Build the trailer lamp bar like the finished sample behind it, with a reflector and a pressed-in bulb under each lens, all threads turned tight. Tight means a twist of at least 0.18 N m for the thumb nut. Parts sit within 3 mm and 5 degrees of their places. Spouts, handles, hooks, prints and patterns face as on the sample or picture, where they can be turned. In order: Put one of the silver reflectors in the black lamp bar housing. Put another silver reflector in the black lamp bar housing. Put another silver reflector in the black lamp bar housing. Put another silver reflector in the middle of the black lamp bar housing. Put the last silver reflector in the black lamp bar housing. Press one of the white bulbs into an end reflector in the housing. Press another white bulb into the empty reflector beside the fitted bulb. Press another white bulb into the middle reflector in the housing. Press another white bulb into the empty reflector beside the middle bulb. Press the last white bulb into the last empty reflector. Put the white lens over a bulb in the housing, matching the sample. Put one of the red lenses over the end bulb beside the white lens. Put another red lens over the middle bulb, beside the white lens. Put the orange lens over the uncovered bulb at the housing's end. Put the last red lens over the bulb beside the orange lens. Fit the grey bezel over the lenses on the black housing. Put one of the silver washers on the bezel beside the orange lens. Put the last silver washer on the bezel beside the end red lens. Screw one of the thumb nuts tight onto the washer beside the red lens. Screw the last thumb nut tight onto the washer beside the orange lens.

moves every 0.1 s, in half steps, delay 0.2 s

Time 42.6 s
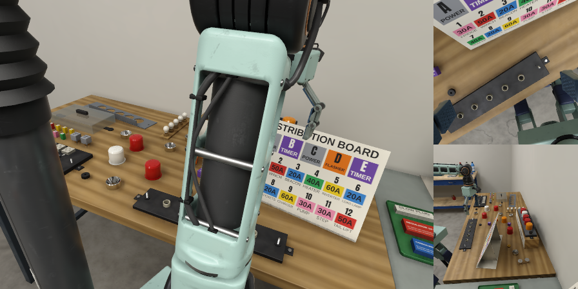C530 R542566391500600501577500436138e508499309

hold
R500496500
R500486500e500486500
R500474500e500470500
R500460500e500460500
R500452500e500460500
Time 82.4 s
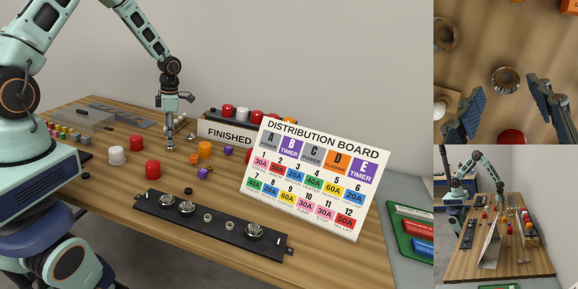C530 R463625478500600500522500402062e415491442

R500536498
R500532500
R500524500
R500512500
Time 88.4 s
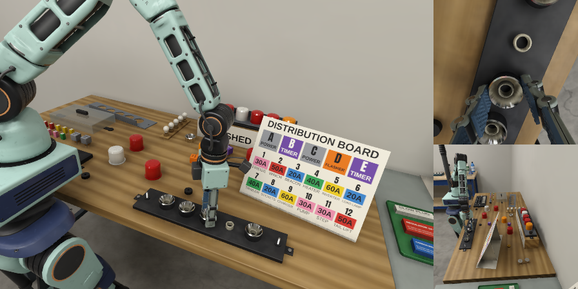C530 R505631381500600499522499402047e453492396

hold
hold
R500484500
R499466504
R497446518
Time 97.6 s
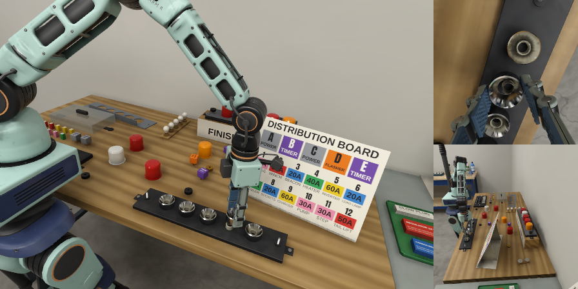C530 R523624376501600500522500402045e458497394

R500524500
R502520502
R500510500
hold
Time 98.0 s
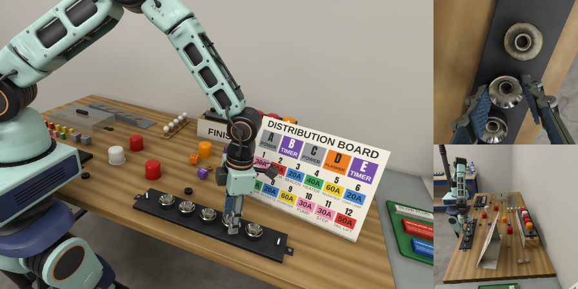C530 R521630375500600500522500402045e460498393

hold
R500500500500500500510
R500500500500500500509
hold
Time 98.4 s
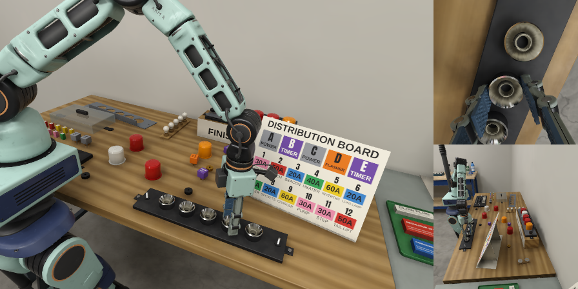C530 R521631375500600500522500402045e460499393

hold
hold
hold
R500486500
R499470504
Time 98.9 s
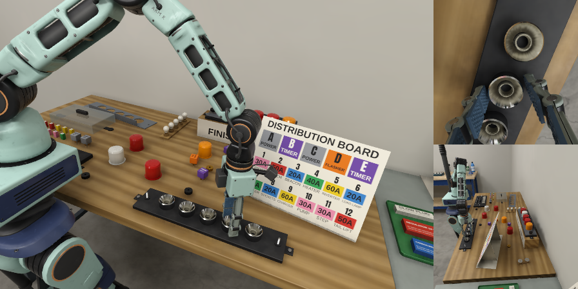C530 R521631375500600500522500402054e460499393

R492452515500498500500
R485440530500494500484
R473440552500488500500
R462450571500484502500
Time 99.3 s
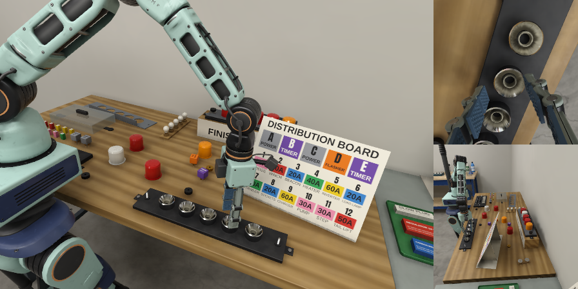C530 R519623378501600500523500403054e457495394

R456462584500484502500
R453472592500482502500
R453480590500482502500
R455486590502482502500
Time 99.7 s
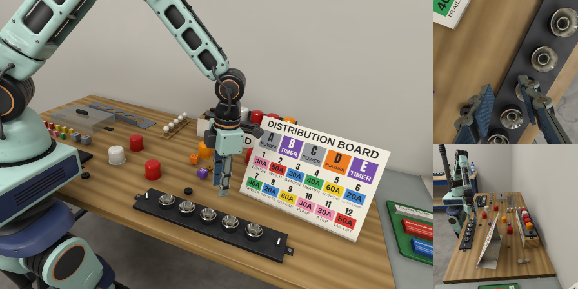C530 R511612394501600500534500406038e446485400

R452488594502480500500
R451490593500480500500
R452494594500480502500
R455496592500480502500
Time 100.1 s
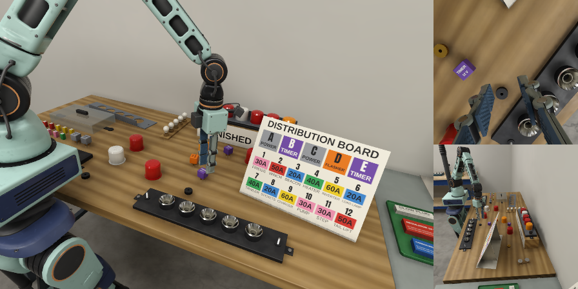C530 R500609415501600500548500412038e437480406

R452498594500480500500
R450498595502482500500
R452500594502482500500
R454502594500480500500
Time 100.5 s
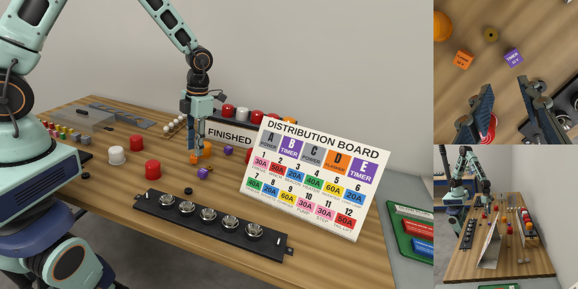C530 R490608435501600499560499420038e429479413

R453504592500482500500e478508539
R453506592502482502500e479512539
R452508594502480500500e483514540
R453510592500480500500
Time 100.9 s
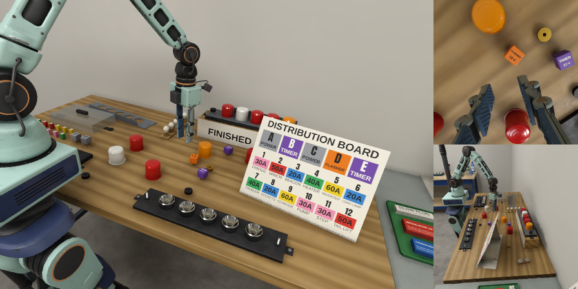C530 R479609456500600500571499430038e424480421

R452512594500480500500
R454514594502482500500
R452518594502482500500
R453520592500480500500
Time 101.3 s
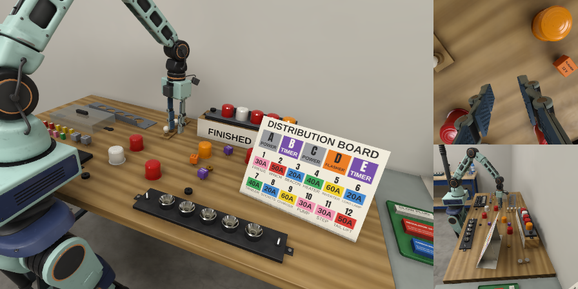C530 R470611474500600499580499440038e421483430

R455520588500482500500
R461520579502484500500
R470518558502488500500
R481512540502492500500
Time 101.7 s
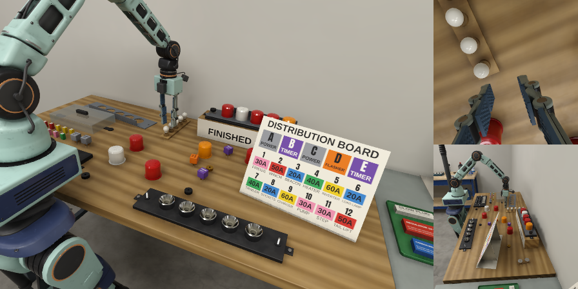C530 R459616497500600499588499453038e418490441

R491506521
hold
hold
hold
